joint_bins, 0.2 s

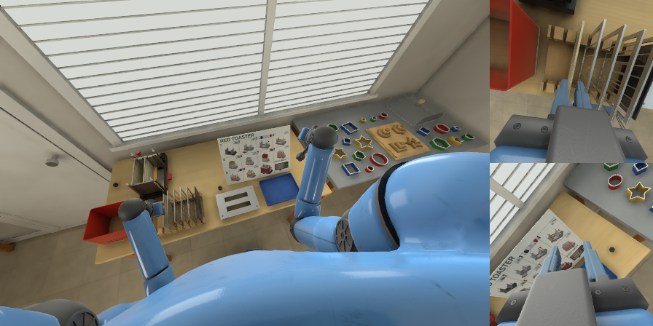R joints 26 9 132 0 -97 16, 510 -421 371, 62 -29 -73, -59 -78 -19, 40. L joints 15 -7 118 3 -96 -13, 430 293 162, 26 1 -97, 1 -100 0, 14. Torso joints 800. Base. Camera 99 -19 914, 54 -15 -83, -27 -96 0

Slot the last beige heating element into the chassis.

128 128 128 128 128 128 109 129 126 118 130 140 123 38 128 128 128 128
